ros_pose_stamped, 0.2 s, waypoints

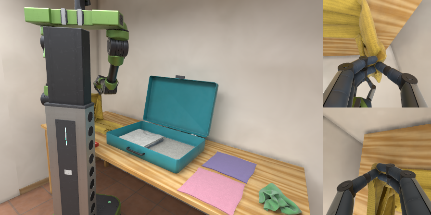R 706 186 311, 59 10 -80, -29 -90 -32, 0, tips 0 -5 141, 12 7 144, -12 8 144. L 524 286 310, 68 -2 -73, 29 93 24, 0, tips 0 5 140, 12 -8 144, -12 -8 144. Base. Camera -1132 -643 636, 97 9 -23, 10 -99 6
right_pose: {position: {x: 0.7059, y: 0.1865, z: 0.3106}, orientation: {x: -0.930, y: 0.192, z: -0.292, w: 0.114}}
right_gripper: {position: 0.0000}
right_thumb: {thumb_x: 0.0000, thumb_y: -0.0053, thumb_z: 0.1410}
right_index: {index_x: 0.0115, index_y: 0.0070, index_z: 0.1442}
right_middle: {middle_x: -0.0115, middle_y: 0.0077, middle_z: 0.1444}
left_pose: {position: {x: 0.5237, y: 0.2860, z: 0.3098}, orientation: {x: 0.181, y: 0.912, z: 0.059, w: 0.363}}
left_gripper: {position: 0.0000}
left_thumb: {thumb_x: 0.0000, thumb_y: 0.0048, thumb_z: 0.1403}
left_index: {index_x: 0.0115, index_y: -0.0076, index_z: 0.1438}
left_middle: {middle_x: -0.0115, middle_y: -0.0079, middle_z: 0.1442}
base: {forward: 0.0000, left: 0.0000, turn_left: 0.000}

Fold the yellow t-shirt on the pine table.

right_pose: {position: {x: 0.7182, y: 0.2129, z: 0.3106}, orientation: {x: -0.929, y: 0.194, z: -0.293, w: 0.112}}
right_thumb: {thumb_x: 0.0000, thumb_y: 0.0154, thumb_z: 0.1288}
right_index: {index_x: 0.0115, index_y: -0.0115, index_z: 0.1344}
right_middle: {middle_x: -0.0115, middle_y: -0.0110, middle_z: 0.1349}
left_pose: {position: {x: 0.5360, y: 0.3125, z: 0.3098}, orientation: {x: 0.186, y: 0.911, z: 0.055, w: 0.364}}
left_thumb: {thumb_x: 0.0000, thumb_y: -0.0141, thumb_z: 0.1286}
left_index: {index_x: 0.0115, index_y: 0.0099, index_z: 0.1348}
left_middle: {middle_x: -0.0115, middle_y: 0.0102, middle_z: 0.1350}
base: {forward: -0.0110, left: -0.0157, turn_left: -0.006}
